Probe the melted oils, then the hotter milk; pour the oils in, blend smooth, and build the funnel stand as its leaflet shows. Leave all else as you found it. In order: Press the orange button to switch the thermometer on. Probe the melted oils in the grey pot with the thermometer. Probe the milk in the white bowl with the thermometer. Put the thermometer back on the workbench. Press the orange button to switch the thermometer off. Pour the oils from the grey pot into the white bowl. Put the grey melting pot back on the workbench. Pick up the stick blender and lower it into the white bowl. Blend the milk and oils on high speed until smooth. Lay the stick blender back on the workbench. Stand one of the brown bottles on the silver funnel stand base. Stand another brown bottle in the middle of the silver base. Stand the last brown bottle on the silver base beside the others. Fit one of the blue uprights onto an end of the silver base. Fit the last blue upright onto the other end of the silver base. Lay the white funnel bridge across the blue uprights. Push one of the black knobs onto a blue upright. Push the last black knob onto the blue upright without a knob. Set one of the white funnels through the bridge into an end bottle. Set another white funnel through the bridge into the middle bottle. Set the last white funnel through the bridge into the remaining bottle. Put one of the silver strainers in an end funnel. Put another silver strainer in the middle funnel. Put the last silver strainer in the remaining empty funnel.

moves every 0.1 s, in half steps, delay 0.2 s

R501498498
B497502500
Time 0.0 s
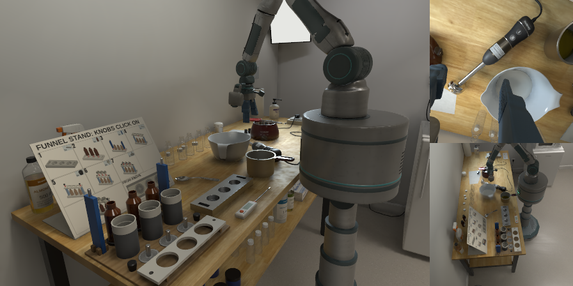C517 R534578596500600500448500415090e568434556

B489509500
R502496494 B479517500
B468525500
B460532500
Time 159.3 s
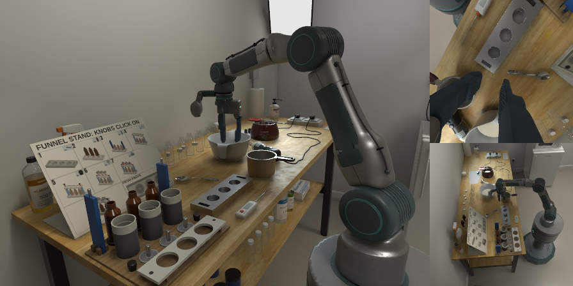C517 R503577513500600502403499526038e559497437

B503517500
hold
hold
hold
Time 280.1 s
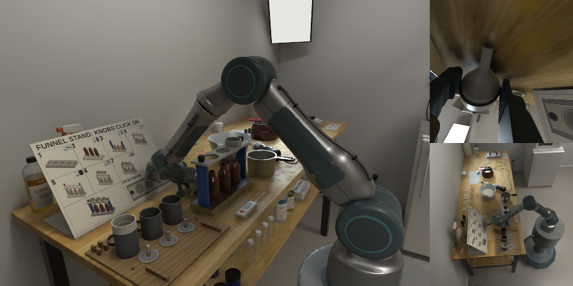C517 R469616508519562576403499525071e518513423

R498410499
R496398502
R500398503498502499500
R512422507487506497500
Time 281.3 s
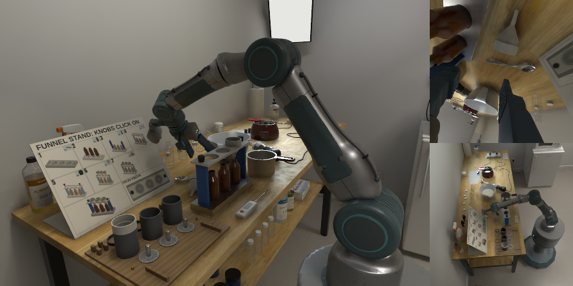C517 R475588509524584549406508532074e532504423

R490506493465500516500
R489504492465498516500
R486504492465498516500
R485502493467500517500
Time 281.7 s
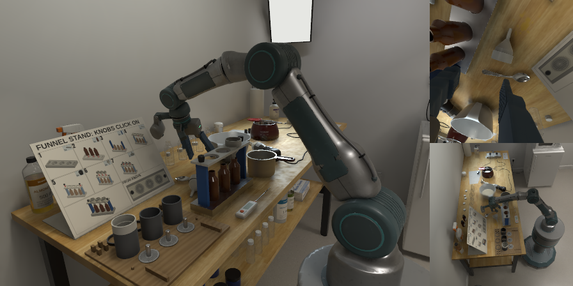C517 R474589508515596525405506530074e533506429

R485502493467500517500
R488502493465498516500
R488504493465498516500
R489504492465500516500
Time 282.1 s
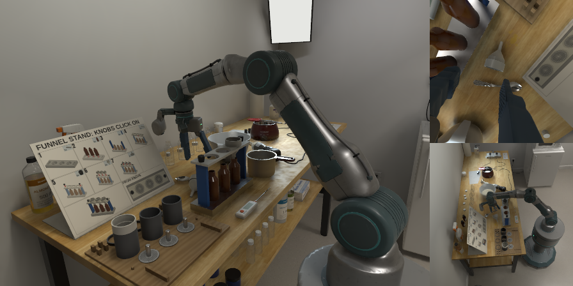C517 R470590507503600501404502528074e533510437

R492502491465500516500
R496504492463498515500
R499506494463498515500
R501506496465498513500
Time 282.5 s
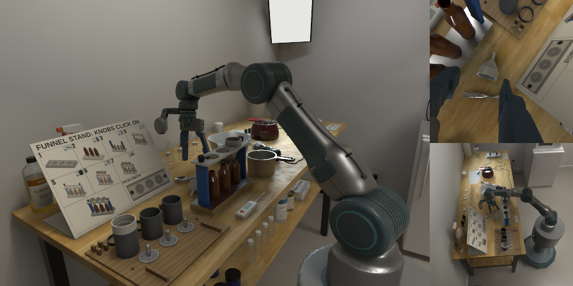C517 R468592506491597476404498527074e532518447

R504504495466496515500
R507504498465494516500
R509510502467494517500
R510530507472494517500
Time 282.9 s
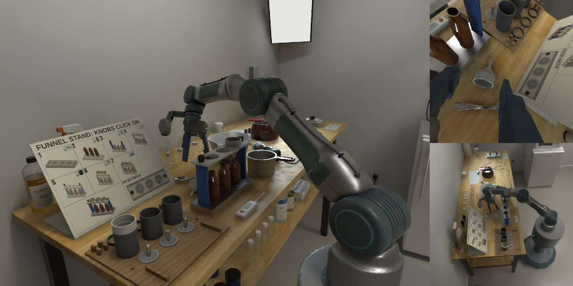C517 R468593506483586453403495526074e532528457

R508546509480496513500
R504552508490498507500
R502546507
R502528501
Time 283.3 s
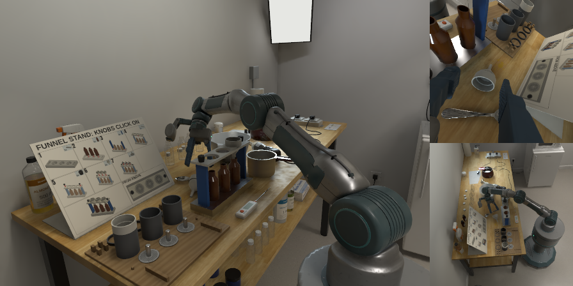C517 R469599508476573436403489523074e532541467

R501512498
hold
hold
hold
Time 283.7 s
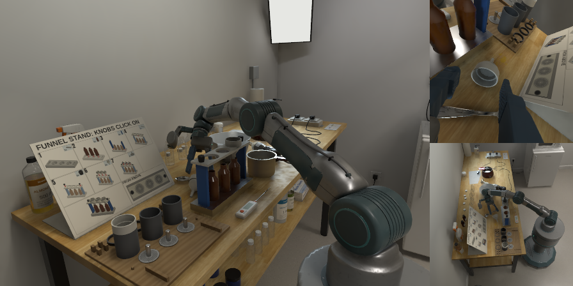C517 R469606509475572435403488523074e532546469

hold
hold
R501496496
R500496493
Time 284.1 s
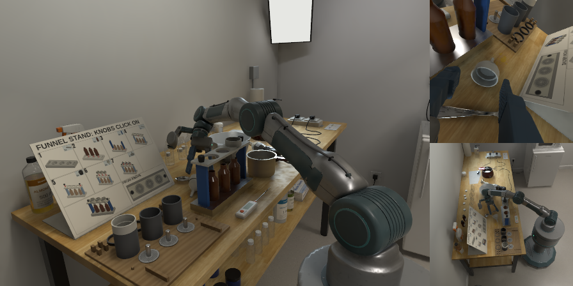C517 R469606509475572435403488523074e532546469

hold
hold
hold
R500512490
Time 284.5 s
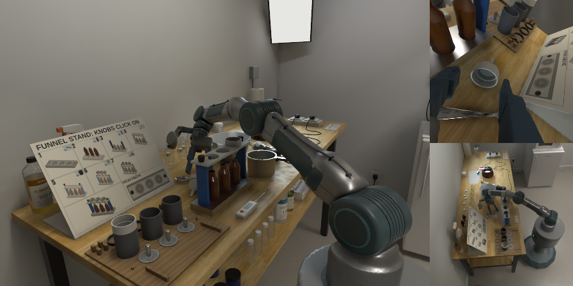C517 R469606508475572435403488523074e532545469

R501528483
R500530477
R500520480501498498494
R501514483
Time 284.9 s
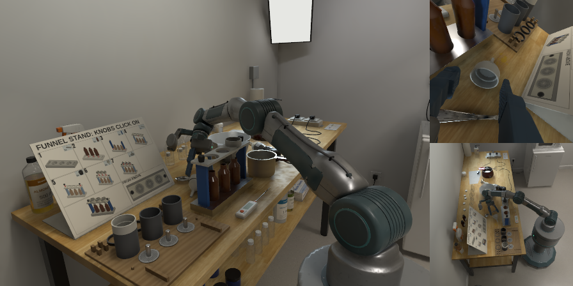C517 R469609507475572435403488523074e532544468

R504514485500500500500
hold
R502500494
hold
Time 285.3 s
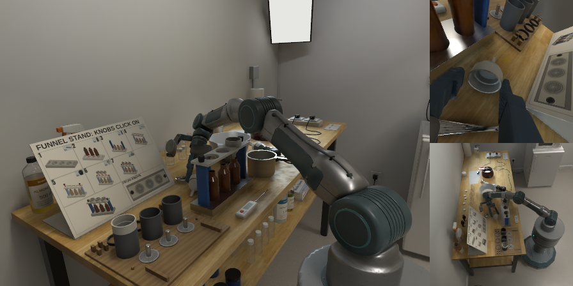C517 R469614504476572435403488522068e532542467

R501496496500500500460
R502496497500500500460
R501496498500500500460
R501498498
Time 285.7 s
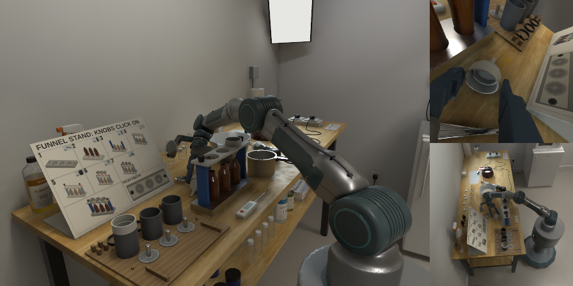C517 R469614503476572435403488523068e532542467

R501498496501500498490
R501498496501500498490
R501498496502500501490
hold
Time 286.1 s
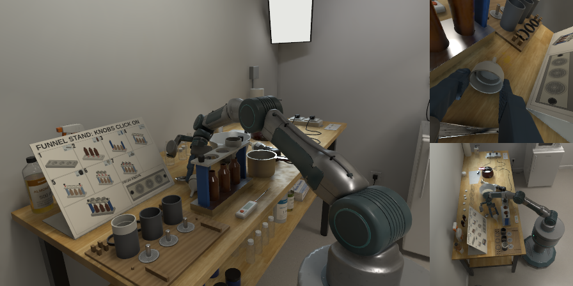C517 R469614504476572435403489523058e532542467

hold
hold
hold
hold
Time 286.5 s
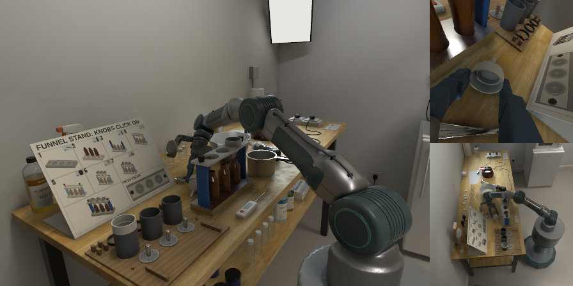C517 R469614503476572435403488523058e532542467

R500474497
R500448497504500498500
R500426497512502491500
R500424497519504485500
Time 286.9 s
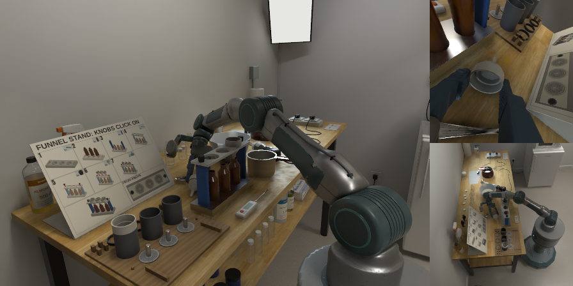C517 R469613504476572435403488523058e532541467

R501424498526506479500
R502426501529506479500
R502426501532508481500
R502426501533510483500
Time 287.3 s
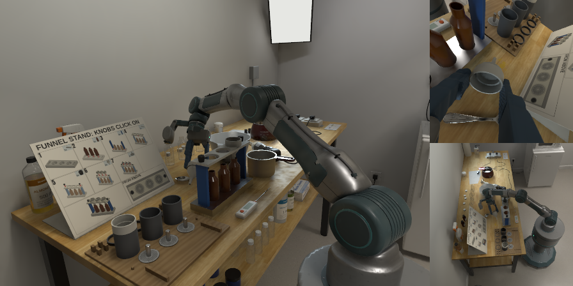C517 R469598504482581445403495525057e532532460

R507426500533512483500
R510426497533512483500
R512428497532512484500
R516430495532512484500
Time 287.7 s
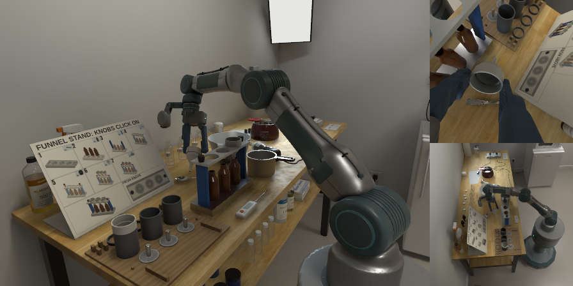C517 R470583505490594466405501531057e533520450

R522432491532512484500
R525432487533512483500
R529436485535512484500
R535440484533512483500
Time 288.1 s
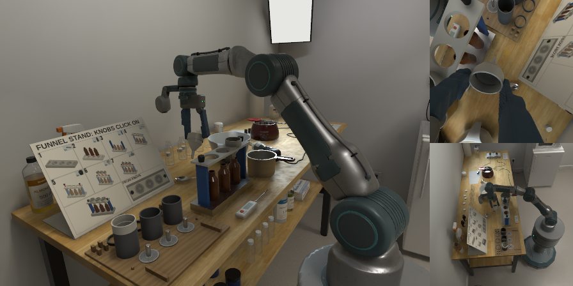C517 R473568504499599489409504541057e535510439

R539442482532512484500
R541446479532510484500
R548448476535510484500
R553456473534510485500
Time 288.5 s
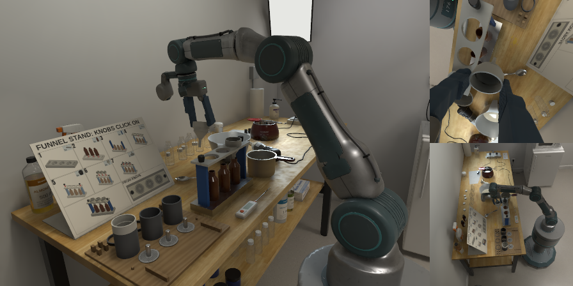C517 R480556501511599512413503550057e540501427

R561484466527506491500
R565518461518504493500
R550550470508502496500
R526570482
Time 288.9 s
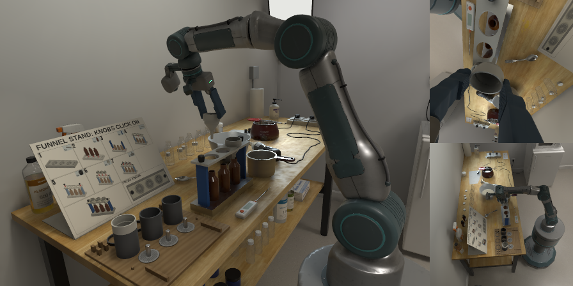C517 R490548496521592534417499556057e549493413

R510568493
R505552494500500500500
R504528495
R504510495
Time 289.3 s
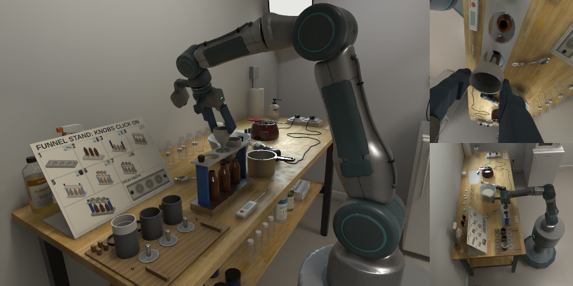C517 R497561492523590537417499556057e555490408

hold
R501498498
hold
hold
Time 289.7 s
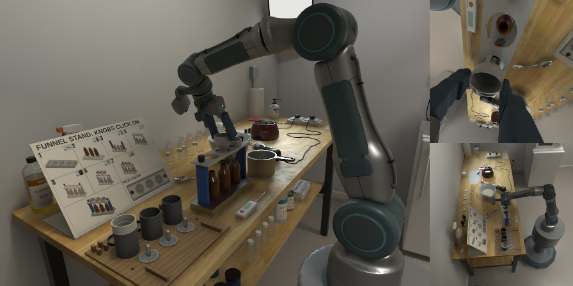C517 R498565491523590537417498556057e555490408

hold
hold
hold
R503498500
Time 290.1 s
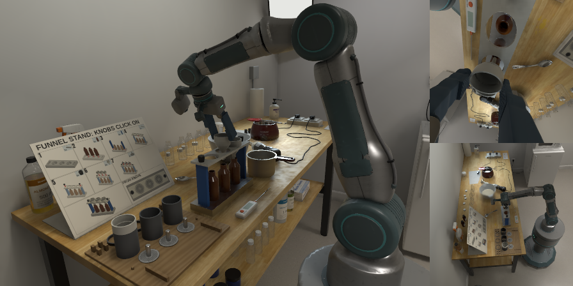C517 R497566492523590537417498556057e555490408

hold
hold
hold
R500508497501500498500
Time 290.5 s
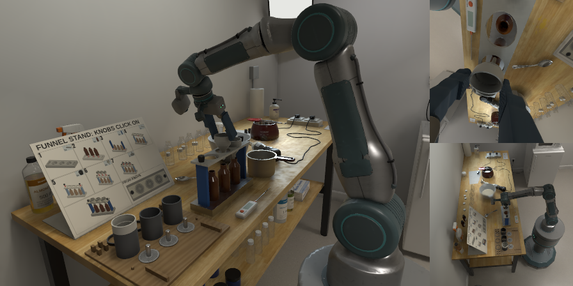C517 R498566492523590537417498556057e555490408

R500516497504500498500
R500522497
R501520496
R501524496
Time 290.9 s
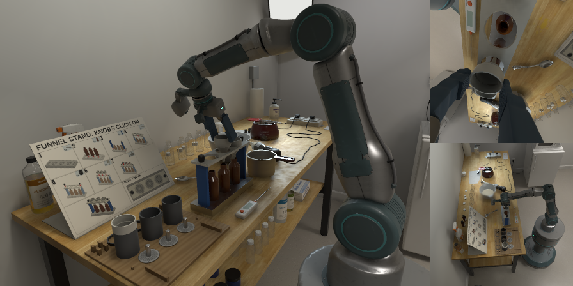C517 R497568492524589538417498556057e554490408

R501526498
R501520498
R501508498
hold
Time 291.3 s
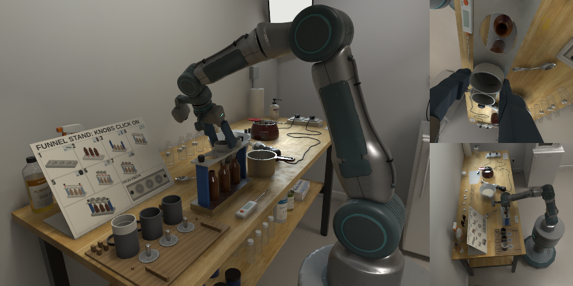C517 R497573492524589539417498556057e553491409

R501504498
hold
hold
R500504500500500500513
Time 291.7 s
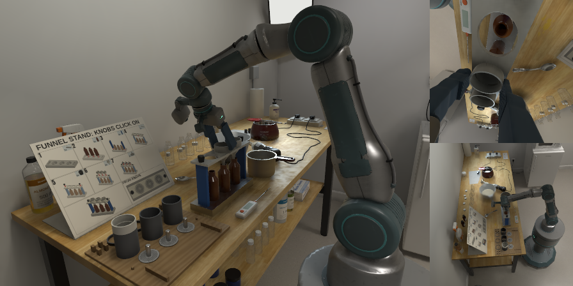C517 R497574492524589539417498556057e553491409

R499502502
hold
hold
hold
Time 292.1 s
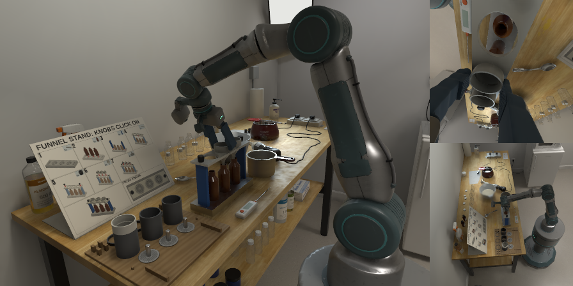C517 R497574492524589538417498556058e552491410

hold
hold
hold
R495474494
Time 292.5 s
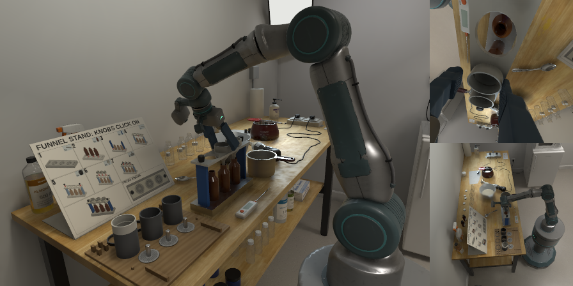C517 R497574492524589538417498556070e552491410

R487456485
R466466456495500504500
R443494429491500506500
R427512414488500509500
